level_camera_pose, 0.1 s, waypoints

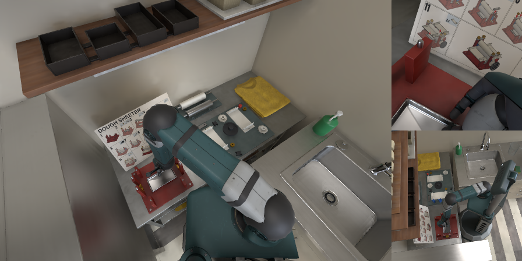R -211 940 308, -8 94 -33, -44 27 86, 6, tips 15 31 125, 16 62 125, 7 43 67. Base. Camera 971, 0 85 53, 100 0 0
R447735327492594467456527586006t500500500i500500500m500500500 B500500500

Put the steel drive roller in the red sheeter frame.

R447734327493594466456527585007t500499500i500499499m500502502
